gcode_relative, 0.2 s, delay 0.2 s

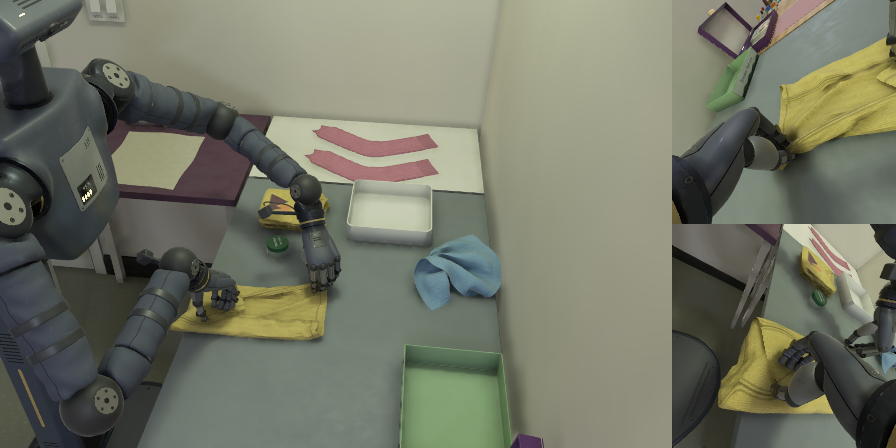R 305 34 21, -2 -8 -100, 31 95 -8, 32, tips 15 23 124, 21 70 125, 4 71 125, -12 71 122, -27 73 110. L 523 143 17, 2 -5 -100, -42 91 -5, 0, tips 15 -37 126, 20 -53 126, 4 -50 127, -12 -47 122, -28 -49 109. Base. Camera 687 -962 1042, -8 79 -60, 99 11 1

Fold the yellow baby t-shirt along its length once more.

T1 G91 G1 X0.0 Y0.0 Z0.0 A0.0 B0.0 C0.0 S33.5
T2 G91 G1 X0.0 Y-0.3 Z0.9 A0.3 B0.0 C-0.2 S0.0
